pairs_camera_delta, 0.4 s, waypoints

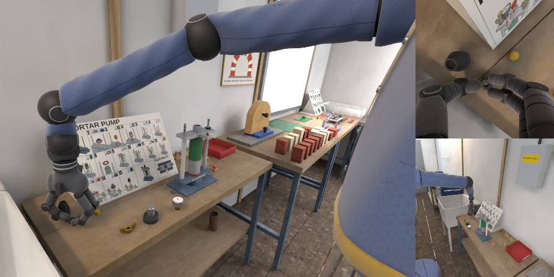R -419 254 719, -9 94 32, 100 8 4, 11, tips 0 -18 158, 15 15 160, -15 16 160. Base. Camera 528, 9 -94 -33

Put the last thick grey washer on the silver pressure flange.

position x=+52 y=-73 z=+15 rotation rx=+0.0 ry=+1.7 rz=+0.8 grip=-11 thumb thumb_x=+0 thumb_y=+3 thumb_z=-1 index index_x=+0 index_y=-3 index_z=-1 middle middle_x=+0 middle_y=-4 middle_z=-1 | base forward=+0 left=+0 turn_left=+0.0
